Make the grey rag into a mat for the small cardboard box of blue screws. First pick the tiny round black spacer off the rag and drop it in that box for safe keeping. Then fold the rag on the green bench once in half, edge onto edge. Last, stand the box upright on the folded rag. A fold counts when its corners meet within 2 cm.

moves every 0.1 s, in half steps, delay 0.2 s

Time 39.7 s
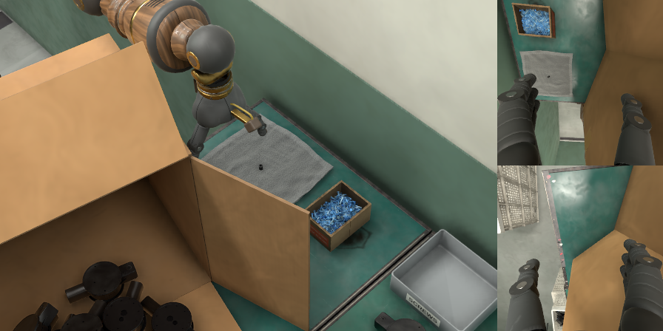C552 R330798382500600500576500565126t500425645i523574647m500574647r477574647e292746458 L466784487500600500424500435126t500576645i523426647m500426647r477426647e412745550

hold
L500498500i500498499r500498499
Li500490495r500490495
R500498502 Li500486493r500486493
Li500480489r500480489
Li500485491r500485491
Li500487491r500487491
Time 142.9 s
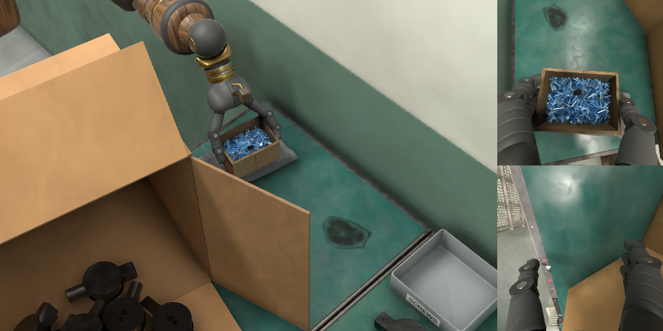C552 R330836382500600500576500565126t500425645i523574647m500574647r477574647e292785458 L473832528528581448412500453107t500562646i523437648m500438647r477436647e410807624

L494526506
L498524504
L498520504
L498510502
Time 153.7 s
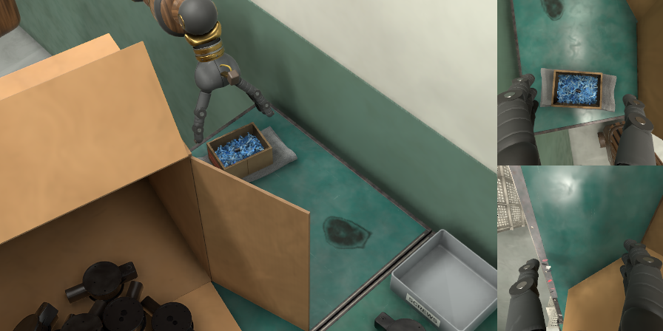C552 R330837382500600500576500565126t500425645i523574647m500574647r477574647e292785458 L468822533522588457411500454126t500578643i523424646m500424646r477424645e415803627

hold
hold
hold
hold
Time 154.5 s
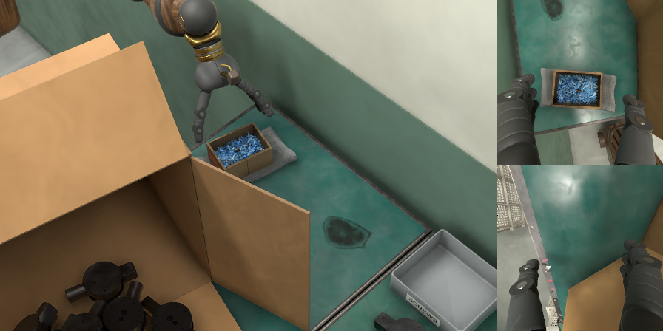C552 R330837382500600500576500565126t500425645i523574647m500574647r477574647e292785458 L468822533522588457411500454126t500578643i523424646m500424646r477424645e415803627

done
